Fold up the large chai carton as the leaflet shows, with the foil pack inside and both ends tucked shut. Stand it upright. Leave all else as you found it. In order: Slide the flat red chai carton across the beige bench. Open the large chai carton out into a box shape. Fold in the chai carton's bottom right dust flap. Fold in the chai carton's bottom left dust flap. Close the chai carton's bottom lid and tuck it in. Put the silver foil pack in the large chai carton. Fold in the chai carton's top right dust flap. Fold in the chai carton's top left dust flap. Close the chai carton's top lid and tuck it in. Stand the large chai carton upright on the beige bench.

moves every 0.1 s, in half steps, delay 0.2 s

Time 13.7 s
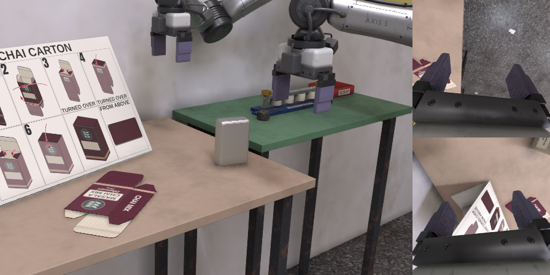C519 R481561593500600500563500423094e507545665 L549566506500600500563500422094e630528497

hold
B504500501
B516500505
B531500509
B544500513
B553499515
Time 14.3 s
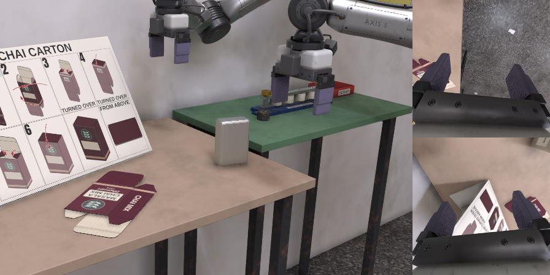C519 R479562590500600500564500423094e504545662 L548567503500600500564500423094e629528495

B557498517
B555498516
B550498515
B539498512
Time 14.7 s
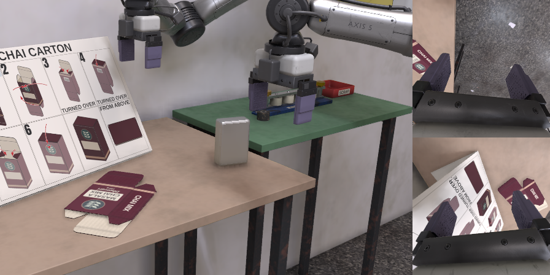C519 R461561568500600500568500426094e486545643 L535566484500600500567500426094e618528482

B526498508
hold
hold
hold
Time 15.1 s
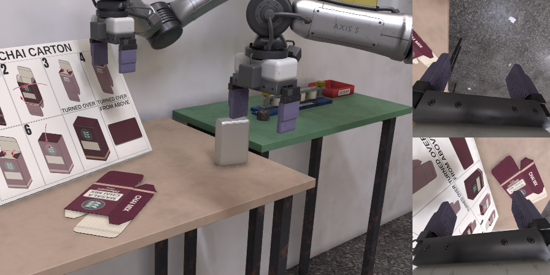C519 R451561553500600500570500428094e471545627 L526566471500600500570500428094e609528471

hold
hold
hold
hold
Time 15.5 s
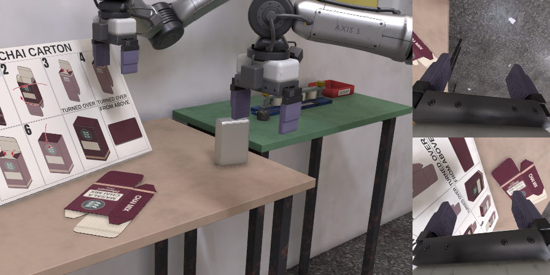C519 R452561554500600500570500428094e472545627 L528566472500600500570500428094e609528471

R511526470500488500500e493486487 L502520508511500510460
R517550438500476500500e487472472 L504538514522500521460
R521560428500472500500e488468462 L508546514527500524460
R521560430500472500500e502484452 L506544515527500524460
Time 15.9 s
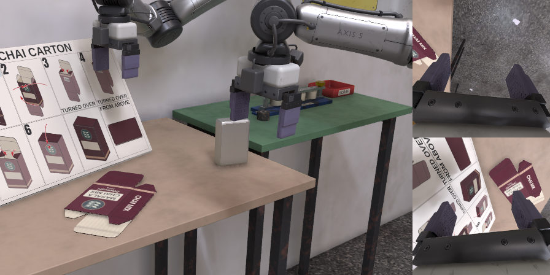C519 R453565549500600500574500433094e471544626 L527569473495600506570508429094e610529471

R521560428500470500500 L505544517525500526460
R522562426498470501500 L505544517525500526460
R523562428498472501500 L506544515527500524460
R519558431500472500500 L504544515527502524468
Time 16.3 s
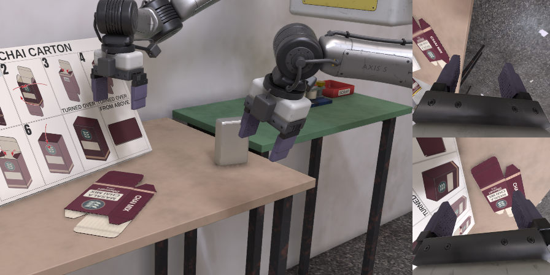C519 R457578534500600501587500450094e471541615 L529579477476594525565535433061e620538473

R516546444500470500500 L504542515525500524500
R512534460498472501500 L505538513524500523500
R507518480498484501500 L504524507514500515500
L501508504
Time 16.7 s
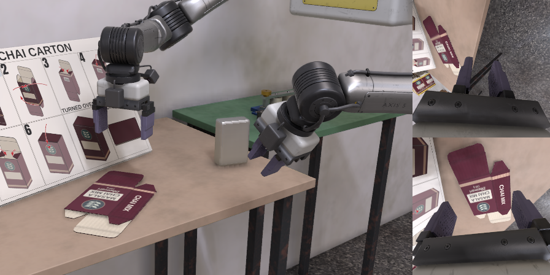C519 R462590520500600500596500471094e478542601 L530588480460581542557558442025e627546477

hold
R498500501
hold
hold
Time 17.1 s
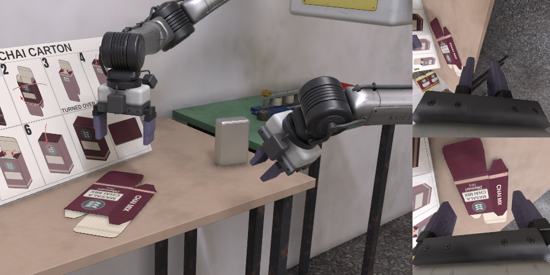C519 R462591519500600500597500475094e479542599 L530590481456578546554563444024e629549479

hold
R502500499
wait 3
R496538491 L502518508513500509500
R493576481 L505536513524500521500
